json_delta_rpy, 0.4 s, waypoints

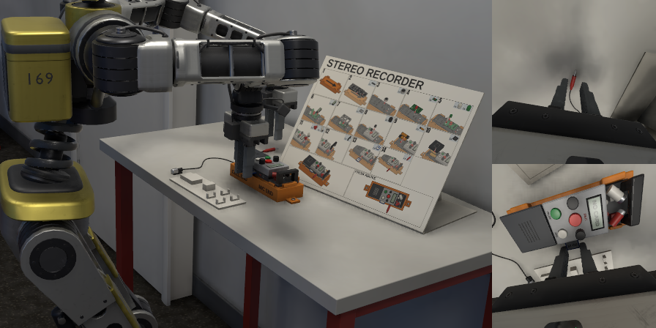R 364 38 45, 0 1 -100, 21 -98 -1, 23. L 526 273 47, 0 -1 -100, 32 -95 0, 24. Base. Camera -181 -1461 615, 32 89 -33, 94 -33 4

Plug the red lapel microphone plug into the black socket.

{"right": {"position": {"x": 9.8, "y": 2.5, "z": 0.0}, "rotation": {"roll": 0.0, "pitch": -0.1, "yaw": 0.0}, "grip": 0.12}, "left": {"position": {"x": -0.3, "y": 0.1, "z": -0.2}}, "base": {"forward": -0.1, "left": 0.0, "turn_left": 0.0}}
